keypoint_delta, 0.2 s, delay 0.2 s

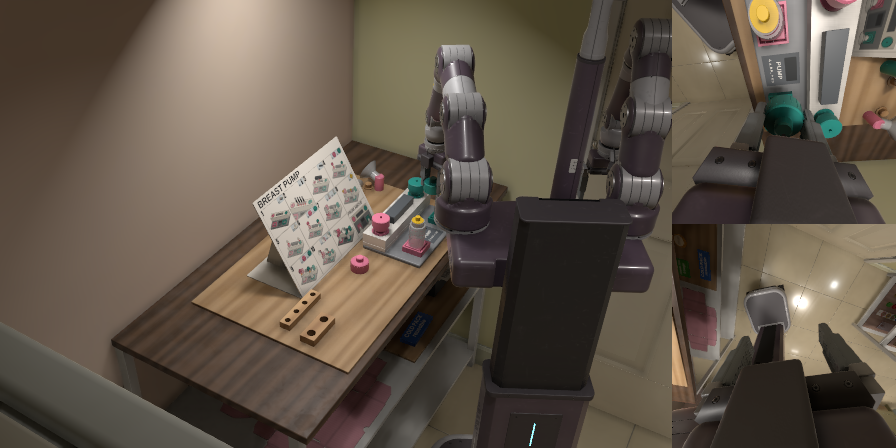R 695 1111 1684, 0 100 0, 100 0 -5, 94. L 283 1218 1898, 0 100 0, -67 0 74, 50. Base. Camera 2250, 0 58 81, 100 0 0

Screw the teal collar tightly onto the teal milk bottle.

R500500500 L539508536503500488503500517 B500500500
